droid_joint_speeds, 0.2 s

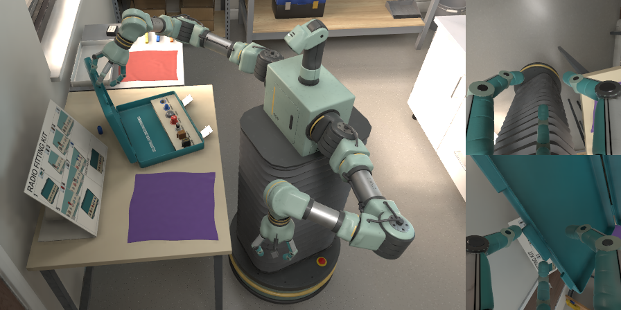R joints 99 57 -68 90 -140 106 58, 619 -397 321, 62 -2 -78, -37 87 -32, 71, tips 0 -44 146, 38 22 147, -38 22 146. L joints 110 77 -94 124 -121 124 -2, 353 386 174, 0 0 -100, 100 -10 0, 64, tips 0 40 147, 34 -20 147, -34 -20 147. Torso joints 296. Base. Camera 761 909 1259, -31 -61 -73, -90 44 2

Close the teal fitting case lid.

[0.00, 0.00, 0.00, 0.00, 0.00, 0.00, 0.00, 0.30, 0.000, -0.095, -0.004, 0.065, 0.039, 0.000, -0.077, 0.043, 0.000, 0.00, 0.00, 0.00, 0.00, 0.00, 0.00, 0.00, 0.55, 0.000, 0.000, 0.000, 0.000, 0.000, 0.000, 0.000, 0.000, 0.000, 0.000, 0.000, 0.000, 0.00]
